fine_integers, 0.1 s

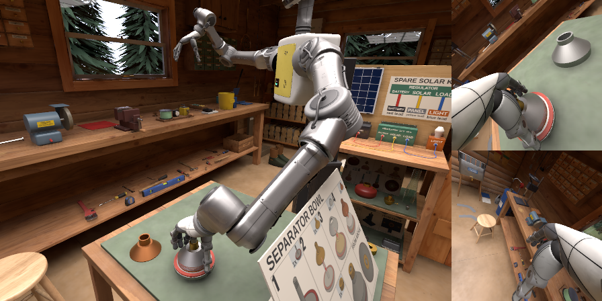R 565 -299 569, 1 0 -100, 100 0 1, 104, tips 9 -10 133, 25 112 135, 7 113 135, -11 113 131. L 531 576 53, 2 0 -100, -59 81 -1, 102, tips 9 8 134, 25 -110 135, 7 -110 135, -11 -110 132. Base. Camera 521 1078 525, -12 -94 -33, -99 12 2
56478,-29927,56932,22179,22164,33,10370,876,-995,13308,2489,11223,13492,652,11267,13535,-1138,11307,13135,53103,57573,5314,-9603,29654,-50,10152,908,770,13363,2452,-10990,13546,655,-11016,13516,-1104,-11009,13168,0,0,0

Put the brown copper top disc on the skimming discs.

56469,-29932,56937,22187,22172,44,10370,877,-993,13308,2491,11221,13493,655,11266,13535,-1140,11305,13136,53026,57621,7969,-9597,29654,-55,10149,924,756,13369,2445,-10984,13548,658,-10995,13517,-1097,-10959,13152,0,1,-3
